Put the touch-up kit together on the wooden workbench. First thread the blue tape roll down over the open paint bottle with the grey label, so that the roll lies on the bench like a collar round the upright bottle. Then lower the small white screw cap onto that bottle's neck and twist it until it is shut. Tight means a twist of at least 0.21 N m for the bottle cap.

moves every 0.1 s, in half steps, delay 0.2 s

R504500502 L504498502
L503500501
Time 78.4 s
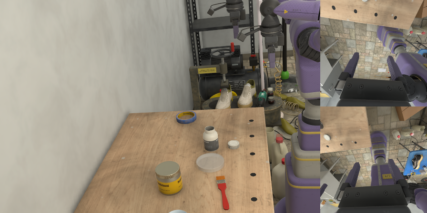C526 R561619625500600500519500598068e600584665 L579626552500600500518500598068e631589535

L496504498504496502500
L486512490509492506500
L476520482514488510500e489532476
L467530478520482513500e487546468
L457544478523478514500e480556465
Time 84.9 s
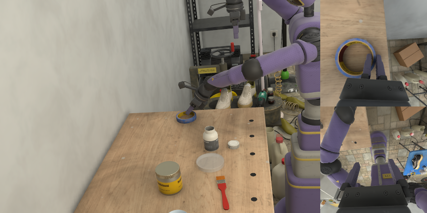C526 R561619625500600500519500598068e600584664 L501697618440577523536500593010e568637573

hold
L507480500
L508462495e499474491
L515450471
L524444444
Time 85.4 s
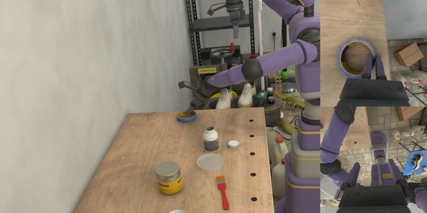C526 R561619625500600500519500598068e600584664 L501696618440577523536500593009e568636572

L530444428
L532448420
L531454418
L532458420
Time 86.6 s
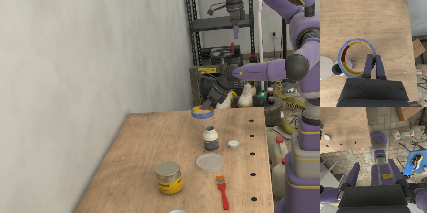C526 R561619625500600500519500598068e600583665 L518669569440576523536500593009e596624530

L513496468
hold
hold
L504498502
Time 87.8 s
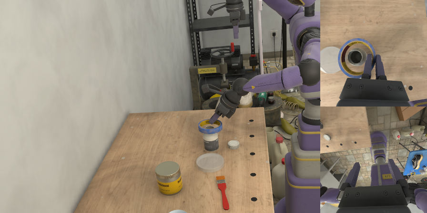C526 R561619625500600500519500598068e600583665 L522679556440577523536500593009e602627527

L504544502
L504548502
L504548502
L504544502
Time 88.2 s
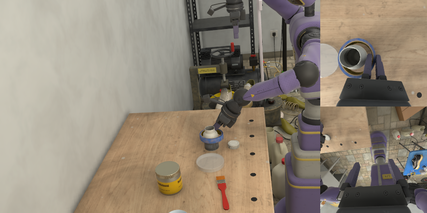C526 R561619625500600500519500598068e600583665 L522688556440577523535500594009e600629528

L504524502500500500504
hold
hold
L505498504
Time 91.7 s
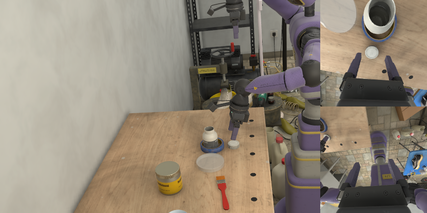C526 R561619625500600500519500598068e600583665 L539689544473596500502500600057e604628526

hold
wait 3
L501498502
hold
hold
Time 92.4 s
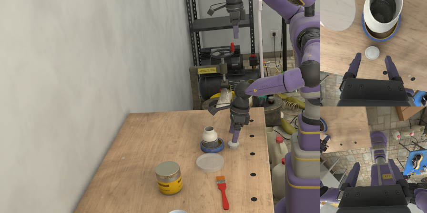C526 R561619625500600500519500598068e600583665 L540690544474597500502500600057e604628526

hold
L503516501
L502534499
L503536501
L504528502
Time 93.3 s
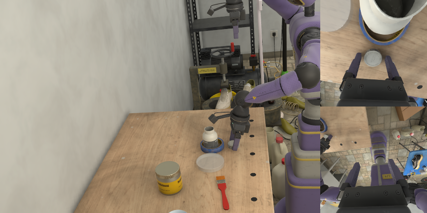C526 R561619625500600500519500598068e600583665 L539698544474597500501500600057e601630527

hold
hold
L502498503500500500497
hold
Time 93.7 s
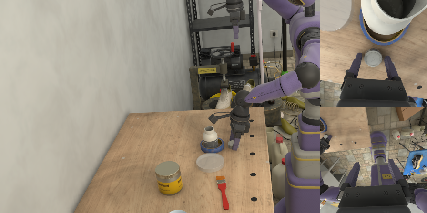C526 R561619625500600500519500598068e600583665 L539698543474597500501500600054e601630527

L504498502500500500497
hold
L503498501500500500497
hold
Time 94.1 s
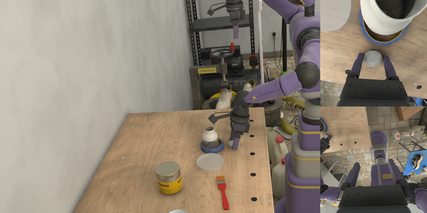C526 R561619625500600500519500598068e600583665 L539698544474597500501500600048e601630528

L504498502500502500497
hold
L504498502500500500497
hold
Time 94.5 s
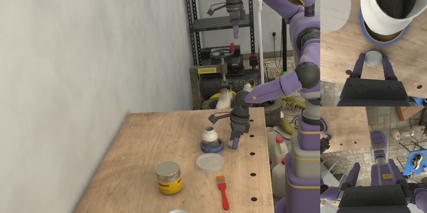C526 R561619625500600500519500598068e600583665 L539698543474597500501500600042e601630527

hold
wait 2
L501480502
L501460502501496502500
L494436502501486502500
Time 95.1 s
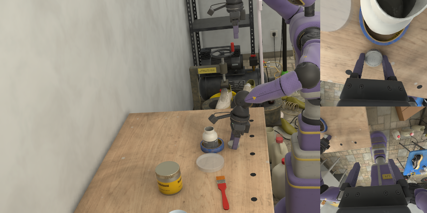C526 R561619625500600500519500598068e600583665 L539698543475597500501500600041e601630527

L487416499500478500500
L483408499499470498500
L478406500499466498500
L477404501500462500500
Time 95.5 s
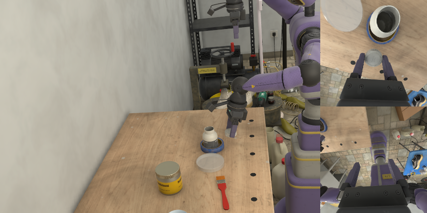C526 R561619625500600500519500598068e600583665 L537682543474597498489499599041e603628527

L476404499498456501500
L473406498498448501500e456464531
L468414499500438500500
L465442501500426500500
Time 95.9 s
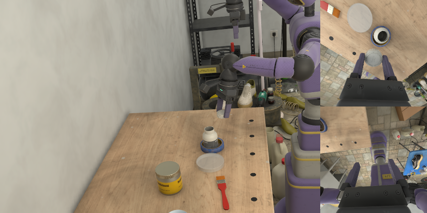C526 R561619625500600500519500598068e600583665 L531662542477597490459500591041e597623530

L467478504498420501500
L470524509498420501500
L476562511498426501500
L482568509498442501500
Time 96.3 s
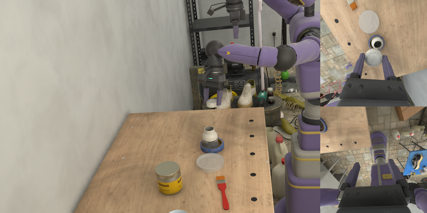C526 R561619625500600500519500598068e600583665 L523653543486597479417500555041e586617539

L491556508498460501500
L499532506499480503500
hold
hold
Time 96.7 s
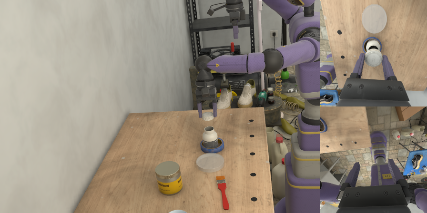C526 R561619625500600500519500598068e600583665 L519666544495597475402500519041e578621547

L505498504500500500500
hold
L504502502500500500490
L503516501500500500490
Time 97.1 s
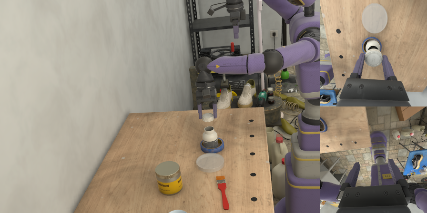C526 R561619625500600500519500598068e600583665 L519667544495597475402500518041e578622547

L503530501500500500490
L506538501
L506538501
L506528501e494506509
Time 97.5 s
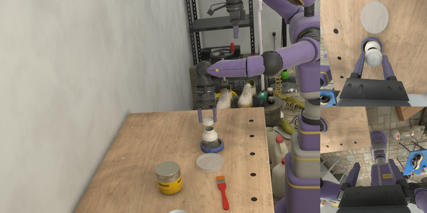C526 R561619625500600500519500598068e600583665 L519672544495597475402500518040e577623548

L505518504e490506511
L505512504e494508509
L506510501
hold
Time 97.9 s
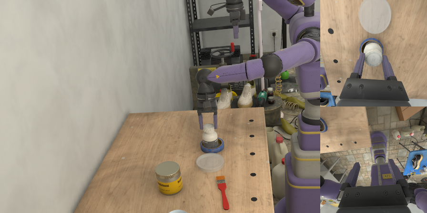C526 R561619625500600500519500598068e600583665 L519678544495597475402500518040e577625548

hold
hold
L506504501
L503508501500502500500
L503510501500510500500
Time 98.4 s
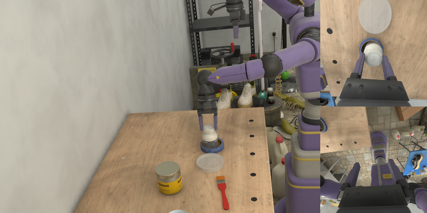C526 R561619625500600500519500598068e600583665 L519679544495597475402500519040e577626548

L503512501500524500500
L503512501500544500500
L501512502500562500500
L500512500500570500500
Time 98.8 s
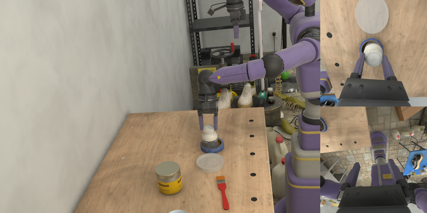C526 R562619625500600500519500598068e600583664 L519679544492597475405500531040e577626547

L501512502500572500500
L501512502500572500500
L501512502500572500500
L501512502500572500500e513504487
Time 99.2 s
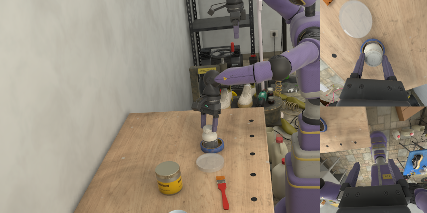C526 R562619625500600500519500598068e600584664 L518679544479597484439500579040e583627541

L499512503500572500500e509502492
L500512504500572500500e504506495
L500512504500572500500e503508498
L500512504500572500500e503508501
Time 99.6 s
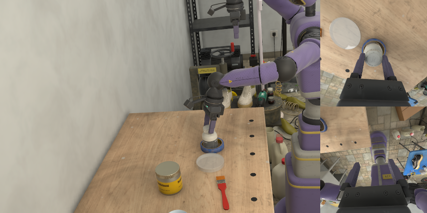C526 R562619625500600500519500598068e600584664 L518679545475597495482500598040e585627538

L502510503500570500500e498506504
L502504503500552500500
L502498503500532500513
L505498504500518500500
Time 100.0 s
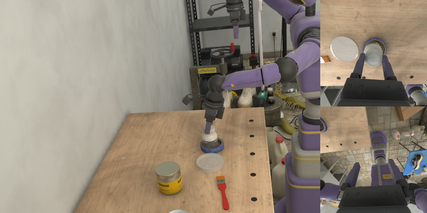C526 R561619625500600500519500598068e600584664 L518679545476597509533500594040e586627538

hold
hold
L507494503499494503500
L504496502499462503500
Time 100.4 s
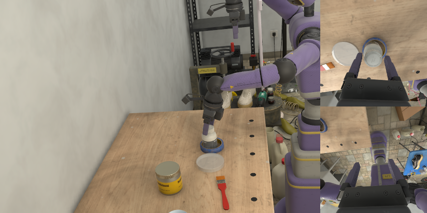C526 R561619625500600500519500598068e600583665 L518679545477597511543500590053e586627538

L503498501501428502500
L503498501501414502500
L504498500501412502500
L506498501499410503500
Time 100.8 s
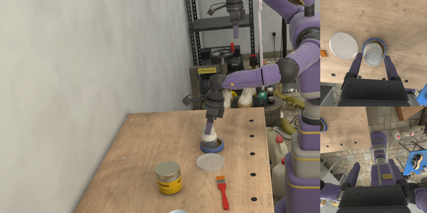C526 R561619625500600500519500598068e600583665 L518679545473596500499500600053e587627537

L506498501498410501500
L506498501498412501500e471494528
L506498501499412503500
L506496501499412503500
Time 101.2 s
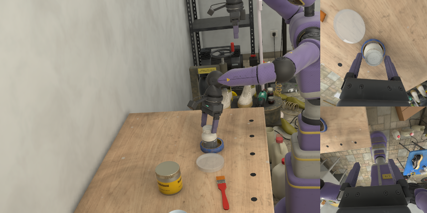C526 R561619625500600500519500598068e600583665 L518679545477596484443500582053e585627539

L506498501498412501500
L506498501498412501500
L507498503497418499460
L507498503497450499460
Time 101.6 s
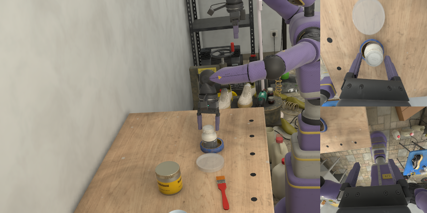C526 R561619625500600500519500598068e600583665 L518679544492595471404500527053e579626545

L507498503498484501460
L506498501499498503460
L506498501500500500490
L506498501500502500490
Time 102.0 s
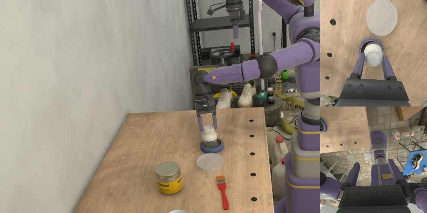C526 R561619625500600500519500598068e600583665 L519679544501595469400500496040e574627552

L504498502500504500490
L504504502500512500500
L506510501498524501500
L504512500499546503500e515498476
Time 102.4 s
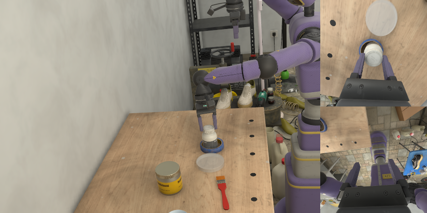C526 R561619625500600500519500598068e600583665 L518679544501595469400501499040e574627552

L502512499501566502500e518496469
L502512499502574499500
L500512500502576499500
L501512502500576500500
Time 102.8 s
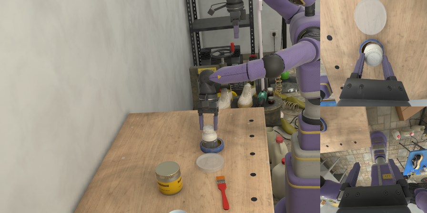C526 R562619625500600500519500598068e600583664 L518679544488595471407500537040e578626547

L501512502501578502500
L501512502501578502500
L502512503501576502500
L502512503502576499500
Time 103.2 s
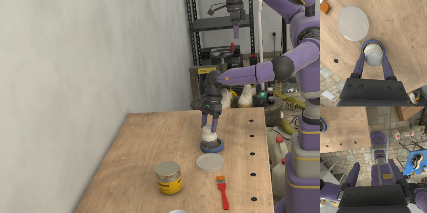C526 R562619625500600500519500598068e600584664 L518679544475595482443500582040e583626540

L502512503502576499500
L502512503503576501500e504502495
L503512505502576499500
L503512505500576500500
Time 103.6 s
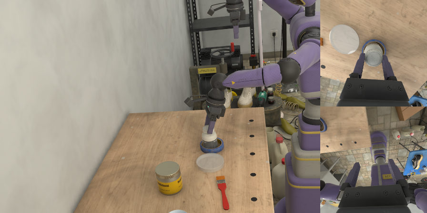C526 R562619625500600500519500598068e600584664 L518679545469595499497500600040e587628536

L503512505502578499500
L506512506502578499500
L506510506500572500500
L506504506499556498500
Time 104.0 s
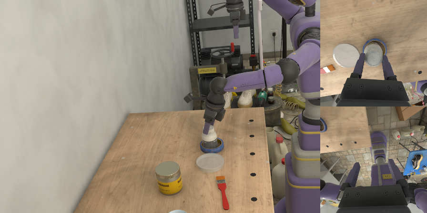C526 R562619625500600500519500598068e600584664 L518679545473595516553500585040e587628537

L507498503502536499500
L507498503502518499500
hold
hold
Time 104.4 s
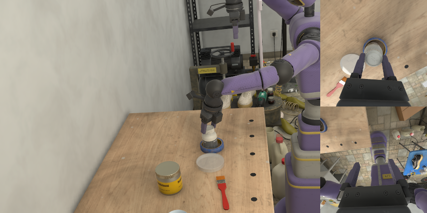C526 R561619625500600500519500598068e600584664 L518679545481595525579500561040e584629540

hold
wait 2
L508498505
hold
L508498505
